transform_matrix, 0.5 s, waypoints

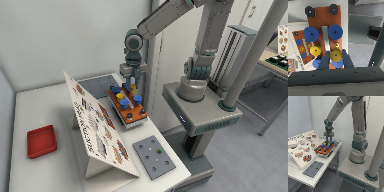R 399 -8 166, 0 0 -100, -99 -16 0, 31. Base. Camera 586 590 621, -30 -72 -63, -94 33 7
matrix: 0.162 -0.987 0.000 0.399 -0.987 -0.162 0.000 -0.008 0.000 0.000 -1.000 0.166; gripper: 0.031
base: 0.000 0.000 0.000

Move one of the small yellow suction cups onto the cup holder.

matrix: 0.162 -0.987 -0.001 0.402 -0.987 -0.162 -0.001 -0.011 0.001 0.001 -1.000 0.228; gripper: 0.000
